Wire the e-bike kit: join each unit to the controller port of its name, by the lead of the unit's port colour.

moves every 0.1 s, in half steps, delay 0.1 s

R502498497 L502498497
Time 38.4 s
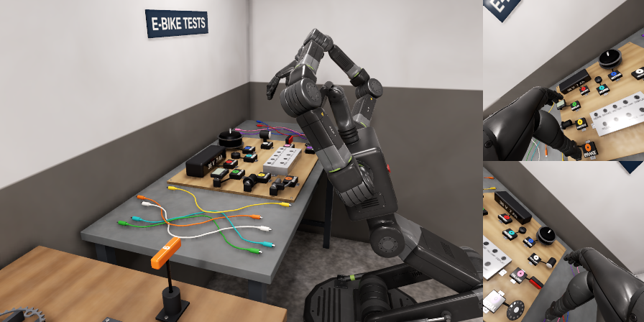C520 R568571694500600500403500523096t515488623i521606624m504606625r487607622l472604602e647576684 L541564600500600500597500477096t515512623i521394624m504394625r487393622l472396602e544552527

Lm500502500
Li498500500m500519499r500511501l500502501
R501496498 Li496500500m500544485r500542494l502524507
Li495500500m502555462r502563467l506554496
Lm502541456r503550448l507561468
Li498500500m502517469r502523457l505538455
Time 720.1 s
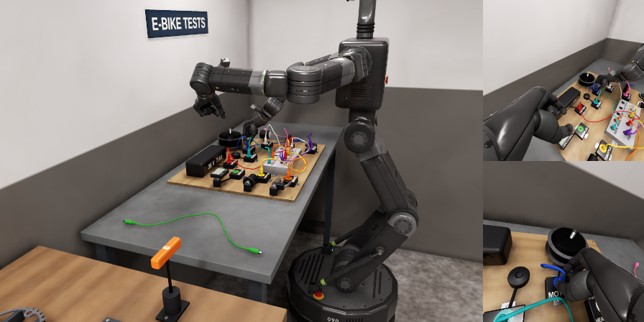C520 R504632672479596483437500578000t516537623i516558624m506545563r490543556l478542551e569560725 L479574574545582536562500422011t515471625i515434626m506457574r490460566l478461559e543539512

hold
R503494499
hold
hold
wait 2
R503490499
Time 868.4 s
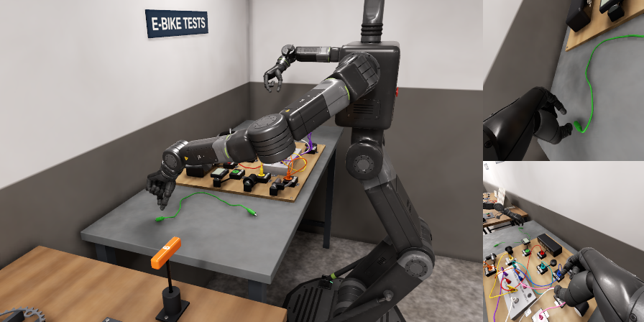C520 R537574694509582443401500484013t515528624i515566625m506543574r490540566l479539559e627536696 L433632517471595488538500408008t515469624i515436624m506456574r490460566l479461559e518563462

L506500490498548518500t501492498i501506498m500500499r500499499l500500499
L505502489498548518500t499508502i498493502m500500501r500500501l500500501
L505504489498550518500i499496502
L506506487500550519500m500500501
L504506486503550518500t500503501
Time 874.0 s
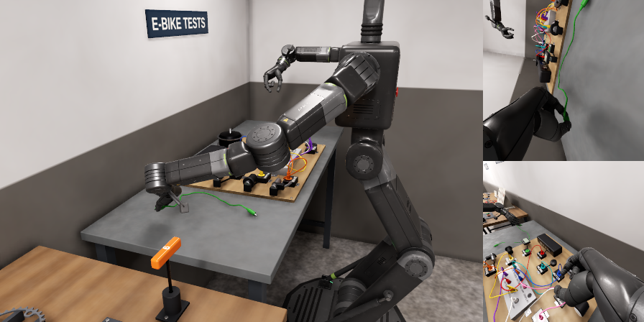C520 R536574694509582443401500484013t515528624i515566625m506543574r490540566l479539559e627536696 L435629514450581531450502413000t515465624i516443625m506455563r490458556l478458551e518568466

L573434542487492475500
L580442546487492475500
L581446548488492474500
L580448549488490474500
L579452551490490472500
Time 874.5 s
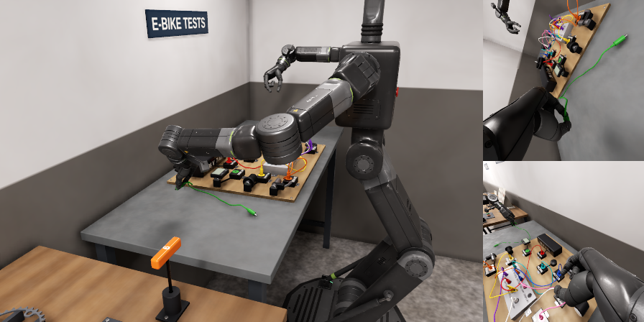C520 R537574694509582443401500484013t515528624i515566625m506543574r490540566l479539559e627536696 L454615523466592518457501410001t515465624i516443625m506455563r490458556l478458551e522559456

L579456555490490472500e492476497
L576460559490490472500
L578466564488490471500
L575474568490492472500
L575480572490492472500
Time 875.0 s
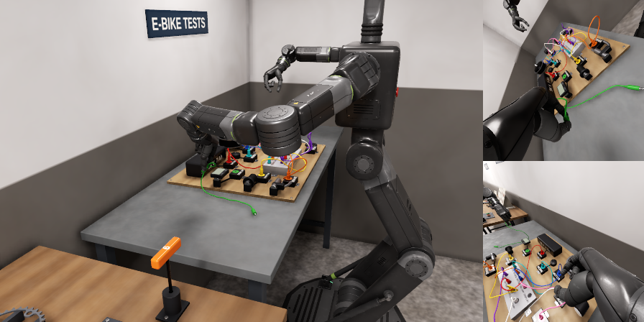C520 R537574694509582443401500484013t515528624i515566625m506543574r490540566l479539559e627536696 L473606537487599506465501407001t515465624i516443625m506455563r490458556l478458551e519556457

L571484574490490472500
L570490576491490470500
L566494578492490471500t505471487r500499500e469512549
L561498582494490472500e467512555
L556500586493490474500
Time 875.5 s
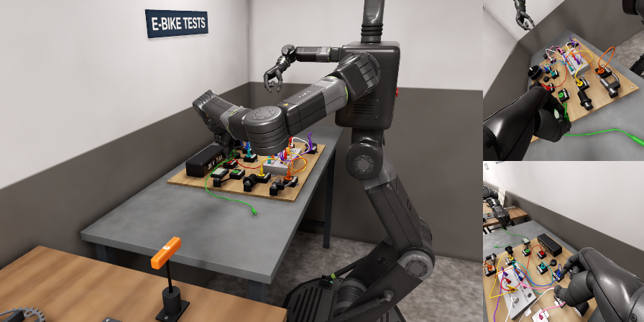C520 R537574694509582443401500484013t515528624i515566625m506543574r490540566l479539559e627536696 L491603555510599498472501404001t515465624i516443625m506455563r490457556l478458551e512559468

L549506591493490474500
L540510593495490475500
L529516595495490475500
L521518597496490476500
L505524596496490481500
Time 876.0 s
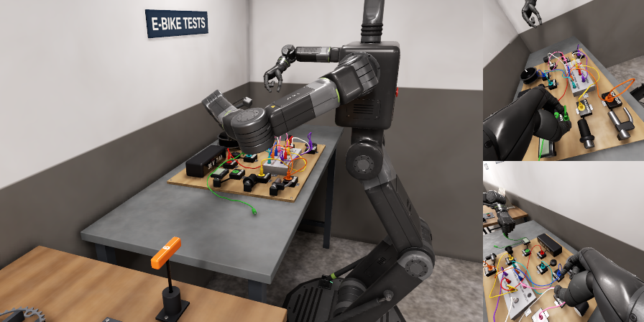C520 R537574694509582443401500484013t515528624i515566625m506543574r490540566l479539559e627536696 L501606578532595493480500402001t516465624i516443625m506455563r490457556l478458551e505565488

L485528593498490484500
L461532582499490490500
L440534568500490496500e493504588
L435542549501492498500
L446552529502494501500
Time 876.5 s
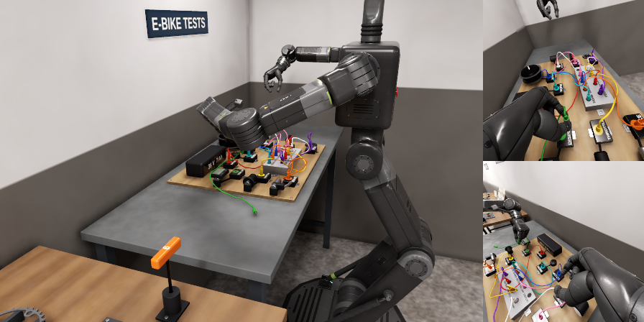C520 R537574694509582443401500484013t515528624i515566625m506543574r490540566l479539559e627536696 L493614600542590495488500401001t516465624i516443625m506455563r490457556l478458551e503568510

L467556514
L483544504501498503500
L496528500
L499512497
hold
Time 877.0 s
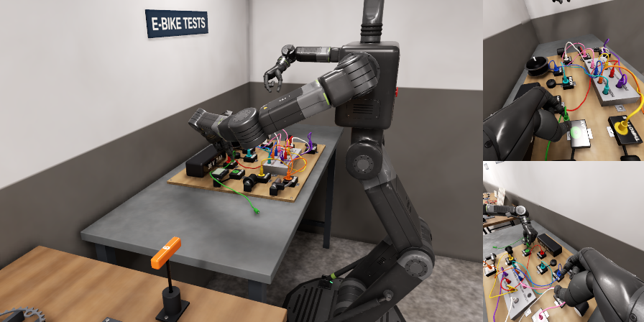C520 R537574694509582443401500484013t515528624i515566625m506543574r490540566l479539559e627536696 L488624602542591496490500400001t516465624i516443625m506455563r490457556l478458551e505572516

hold
hold
hold
hold
hold
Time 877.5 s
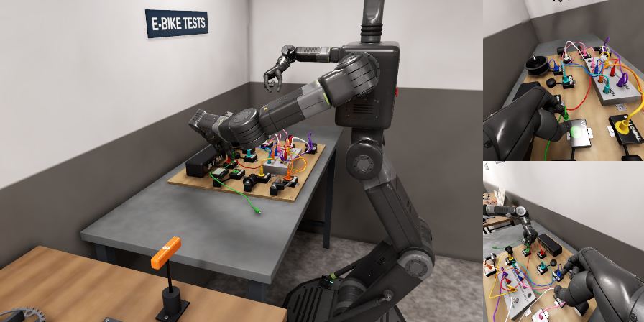C520 R537574694509582443401500484013t515528624i515566625m506543574r490540566l479539559e627536696 L488624602542591496490500400001t516465624i516443625m506455563r490457556l478458551e505572516

hold
hold
hold
hold
hold
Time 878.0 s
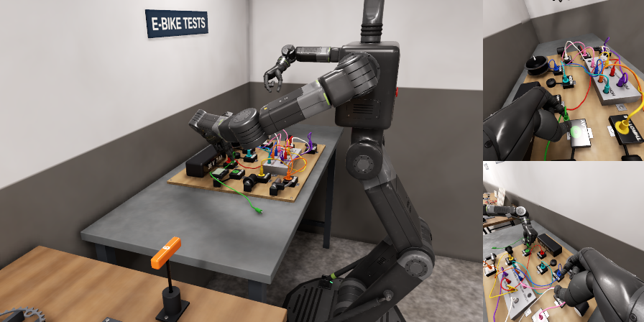C520 R537574694509582443401500484013t515528624i515566625m506543574r490540566l479539559e627536696 L488624602542591496490500400001t516465624i516443625m506455563r490457556l478458551e505572516

hold
hold
hold
hold
hold
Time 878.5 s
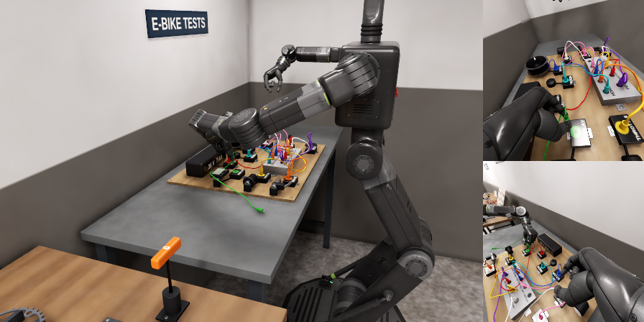C520 R537574694509582443401500484013t515528624i515566625m506543574r490540566l479539559e627536696 L488624602542591496490500400001t516465624i516443625m506455563r490457556l478458551e505572516

hold
hold
hold
hold
hold
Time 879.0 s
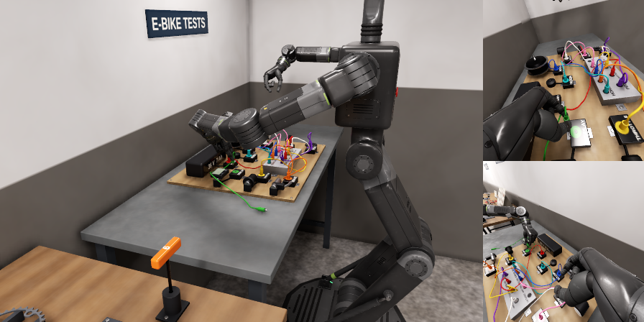C520 R537574694509582443401500484013t515528624i515566625m506543574r490540566l479539559e627536696 L488624602542591496490500400001t516465624i516443625m506455563r490457556l478458551e505572516

hold
hold
hold
hold
hold
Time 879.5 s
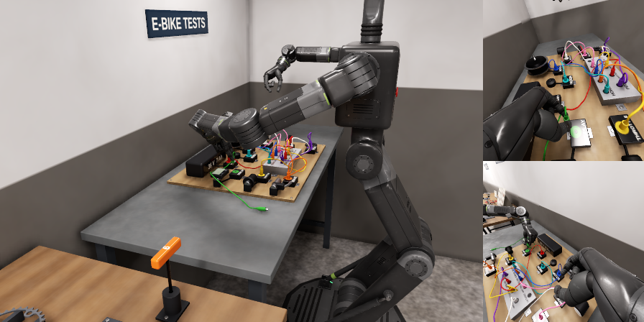C520 R537574694509582443401500484013t515528624i515566625m506543574r490540566l479539559e627536696 L488624602542591496490500400001t516465624i516443625m506455563r490457556l478458551e505572516

hold
hold
L505504489502500497500
L507510481504500493500
L511516476505500492500
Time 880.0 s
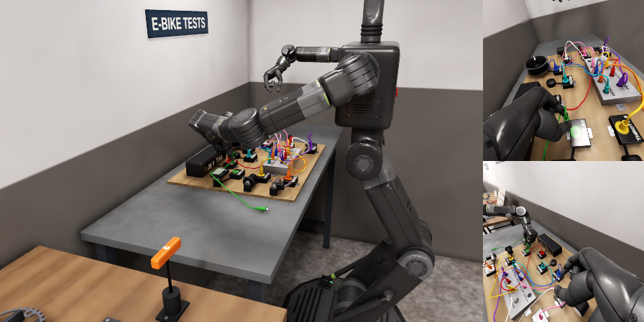C520 R537574694509582443401500484013t515528624i515566625m506543574r490540566l479539559e627536696 L488625601543590496490501401001t516465624i516443625m506455563r490457556l478458551e505573515

L510514478505500492500
L508516484504500493500
L503516492
L503514499
L503510499
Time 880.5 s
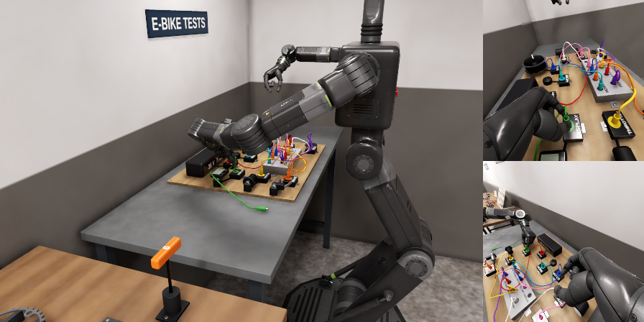C520 R537574694509582443401500484013t515528624i515566625m506543574r490540566l479539559e627536696 L490629598548588499490504401001t516465624i516443625m506455563r490457556l478458551e507576514

L501508498
L500506496
hold
hold
hold
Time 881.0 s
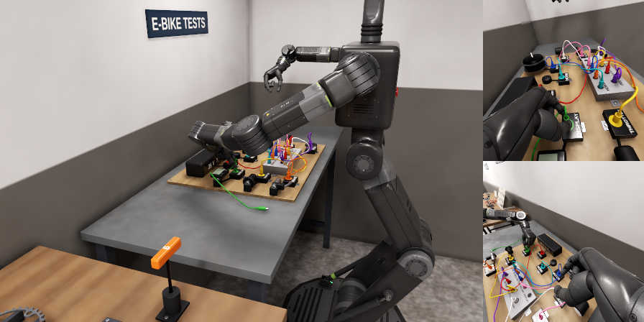C520 R537574694509582443401500484013t515528624i515566625m506543574r490540566l479539559e627536696 L490630598547588499490505401001t517465624i516443625m506455563r490457556l478458551e507576514

hold
L502506497t504466483i507532482
L502508494t504464482i507533481
L503510492i508534480
L503512492
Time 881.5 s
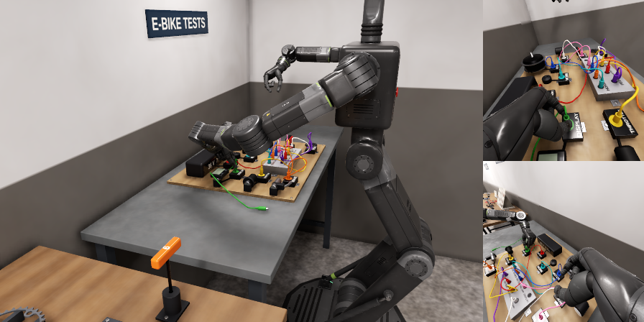C520 R537574694509582443401500484013t515528624i515566625m506543574r490540566l479539559e627536696 L490631598547588500490505401000t518464624i516443625m506455563r490457556l478458551e507577514

L503514492
L504516491
hold
hold
Lt501465482
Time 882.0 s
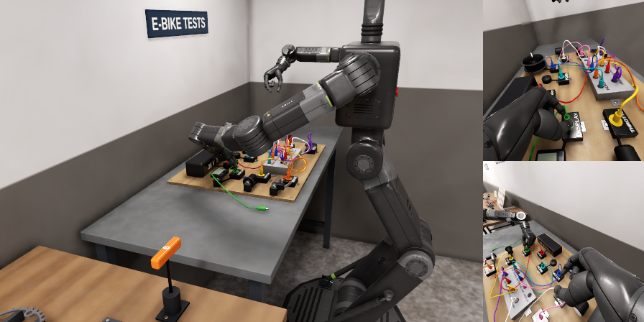C520 R537574694509582443401499484013t515528624i515566625m506543574r490540566l479539559e627536696 L490631598547588500490505401000t519464624i516443625m506455563r490457556l478458551e507577514

hold
hold
L502518489
L502520489
L502520489
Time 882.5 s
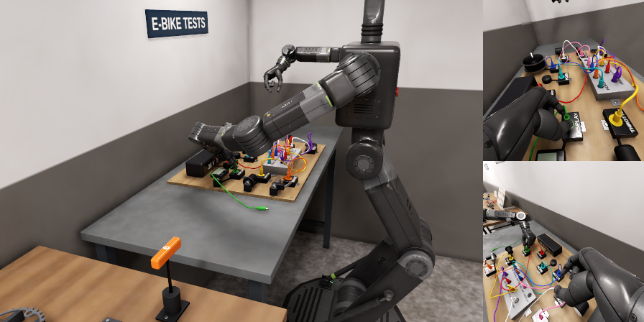C520 R537574694509582443401499484013t515528624i515566625m506543574r490540566l479539559e627536696 L490632598547588500490506401000t519464624i516443625m506455563r490457556l478458551e508577514

L502522489t500465482
hold
Lt502464481i508536479
hold
hold
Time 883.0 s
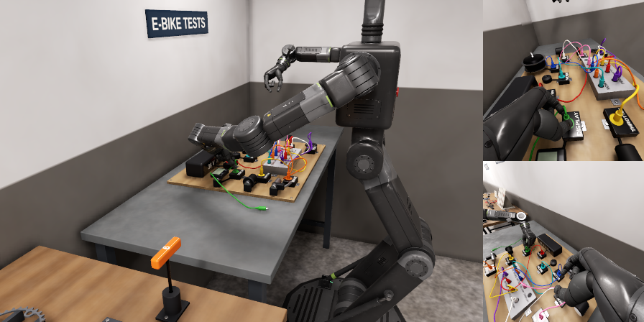C520 R537574694509582443401499484013t515528624i515566625m506543574r490540566l479539559e627536696 L490632598548588501490506401000t519464624i516443625m506455563r490457556l478458551e508577514

L505522489
L505524489
L505526489
L503528488
hold
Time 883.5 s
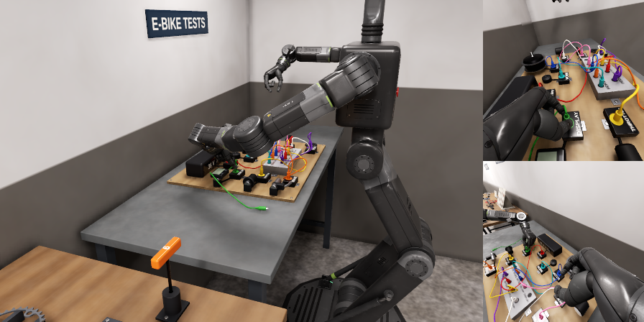C520 R537574694509582443401499484013t515528624i515566625m506543574r490540566l479539559e627536696 L490632598548588501490506401000t520463623i516443625m506455563r490457556l478458551e508577515

hold
hold
hold
hold
L505518492
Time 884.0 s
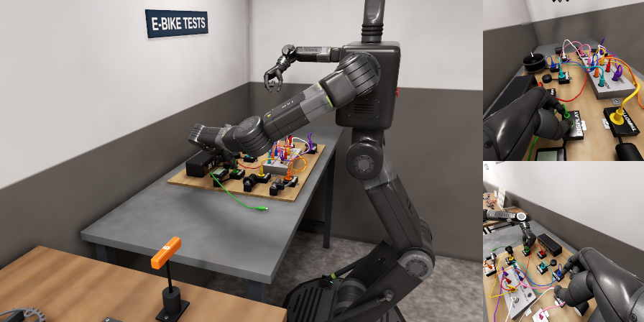C520 R537574694509582443401499484013t515528624i515566625m506543574r490540566l479539559e627536696 L490633598548588501490506401000t522461623i516442626m506455563r490457556l478458551e508577515

L504512493
L504506498
L504500498
L506500499
hold
